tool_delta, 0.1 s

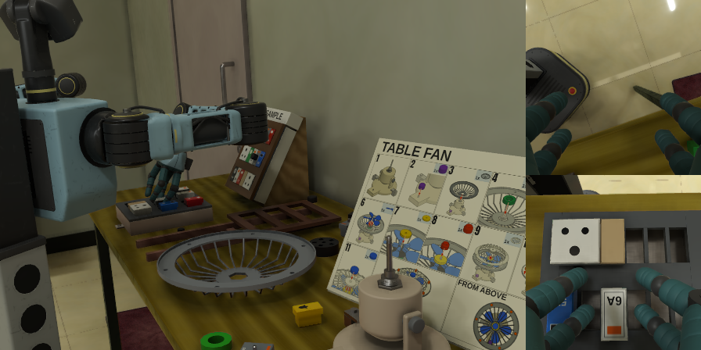R -302 412 1560, -43 88 -19, -40 0 92, 40, tips 19 -29 131, 19 27 131, -19 27 131, -19 -25 131. L -586 332 1683, -26 97 -2, -7 0 100, 77, tips 19 47 131, 19 -46 131, -19 -47 131, -19 47 131. Base. Camera 481, -1 23 97, 100 6 0

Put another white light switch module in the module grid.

R502500498500500500506t500498500i500504500m500503500r500494500 L500500500500500500499t500500500i500500500m500500500r500499500 B500500500
